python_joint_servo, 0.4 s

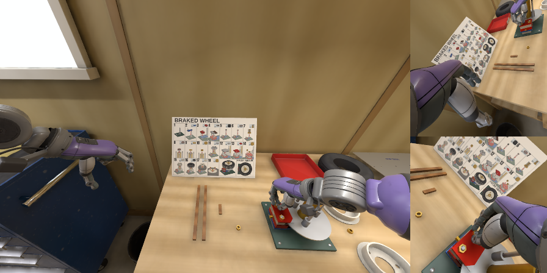R joints 106 75 -107 123 50 -44 46, 440 -248 914, -4 -1 -100, 94 33 -4, 5, tips 15 36 124, 24 58 126, 6 54 125, -10 41 58. L joints 64 81 -32 121 95 -66 -10, 422 270 1067, 0 0 -100, -70 71 0, 75, tips 15 -2 125, 24 -92 126, 7 -92 126, -10 -40 66. Torso joints 465. Base. Head 1 33. Camera 160 2 1373, 84 2 -54, 2 -100 0
right.servo_j([1.843, 1.308, -1.874, 2.146, 0.871, -0.760, 0.800])
right.gripper.move(0.005)
right.move_thumb(0.015, 0.036, 0.124)
right.move_index(0.024, 0.058, 0.126)
right.move_middle(0.006, 0.054, 0.125)
right.move_ring(-0.010, 0.041, 0.058)
left.servo_j([1.109, 1.413, -0.551, 2.110, 1.666, -1.147, -0.169])
left.gripper.move(0.075)
left.move_thumb(0.015, -0.002, 0.125)
left.move_index(0.024, -0.092, 0.126)
left.move_middle(0.007, -0.092, 0.126)
left.move_ring(-0.010, -0.040, 0.066)
torso.move(0.465)
base.move(0.000, 0.000, 0.000)
head.move(0.020, 0.573)

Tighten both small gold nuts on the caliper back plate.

right.servo_j([1.829, 1.244, -1.870, 2.223, 0.657, -1.027, 1.318])
right.gripper.move(0.000)
right.move_thumb(0.018, 0.060, 0.114)
right.move_index(0.021, 0.043, 0.121)
right.move_middle(0.005, 0.044, 0.120)
right.move_ring(-0.010, 0.042, 0.057)
left.servo_j([1.112, 1.413, -0.549, 2.110, 1.668, -1.150, -0.169])
left.gripper.move(0.074)
left.move_middle(0.006, -0.092, 0.126)
left.move_ring(-0.010, -0.040, 0.065)
torso.move(0.464)
head.move(0.022, 0.570)
